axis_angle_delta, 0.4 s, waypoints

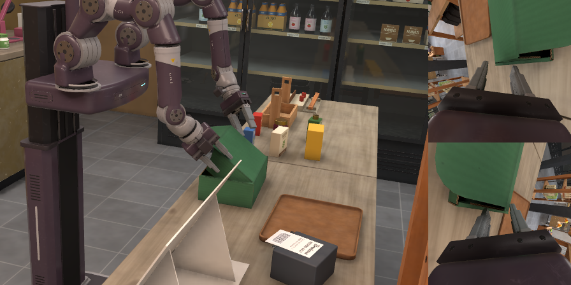R 492 -135 956, 55 46 -70, 58 38 72, 44. L 502 129 980, 54 -42 -73, -70 25 -66, 49. Base. Camera 846 -1540 1510, -25 91 -32, 96 28 6

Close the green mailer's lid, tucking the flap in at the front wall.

right position: -0.1 0.0 -0.1; rotation: -0.34 0.92 0.21 0.2; gripper: 4.3
left position: 3.4 -3.1 1.3; rotation: -0.41 0.67 0.62 26.4; gripper: 0.4
base: 0.0 0.0 0.0
